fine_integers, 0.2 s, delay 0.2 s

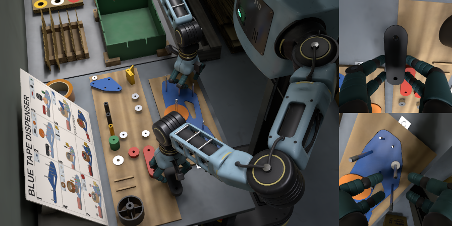R 241 -139 53, 0 0 -100, -82 -58 0, 37, tips 19 -26 111, 19 27 111, -19 26 111, -19 -26 111. L 389 196 67, 0 0 -100, 100 5 0, 30, tips 18 23 130, 19 -23 131, -19 -23 131, -19 23 130. Base. Camera 525 728 1063, -15 -59 -79, -97 26 -1
24095,-13916,5284,27878,-14469,3,3694,1858,-2646,11076,1857,2668,11134,-1857,2595,11085,-1857,-2606,11104,38942,19560,6662,21594,22726,-1,3022,1838,2323,13022,1857,-2319,13062,-1857,-2318,13060,-1857,2330,13043,0,0,0

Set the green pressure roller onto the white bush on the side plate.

30187,-10006,9804,26202,-18210,-1126,3720,1858,-2681,11070,1857,2692,11170,-1857,2630,11028,-1857,-2655,11098,33576,14927,8566,21129,23267,-71,1532,1838,965,12628,1857,-169,12286,-1857,-170,12264,-1857,164,12246,-17,10,-1
